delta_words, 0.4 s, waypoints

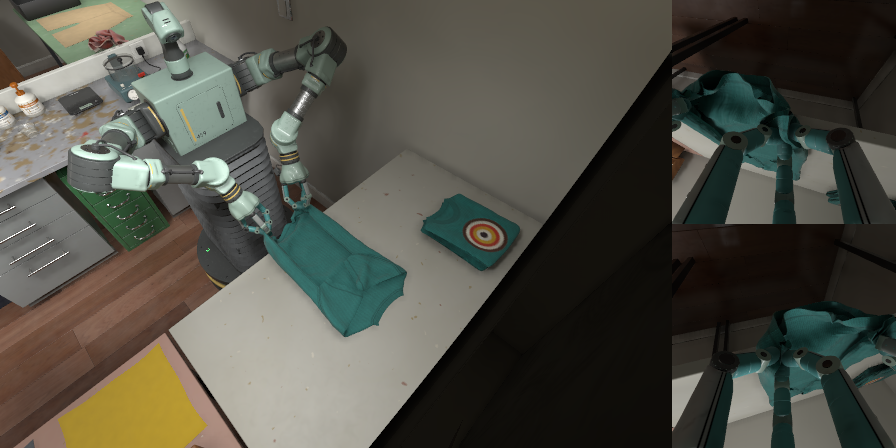R -266 862 666, 47 87 -18, 88 -44 18, 0, tips 0 -13 143, 4 2 143, -6 0 143. L -160 859 756, 15 87 -47, 23 43 87, 1, tips 0 12 144, 3 -5 141, -6 -3 142. Base. Camera 901, -4 78 62, 100 6 0

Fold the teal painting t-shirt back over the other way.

R left 3 down 9 away 5 tipnear 6 ccw 12 tipleft 7 open 27t500522486i472484473m529486474 L left 7 down 9 away 3 tipaway 7 cw 12 tipright 6 open 21t500477485i478516479m527514477 B500500500
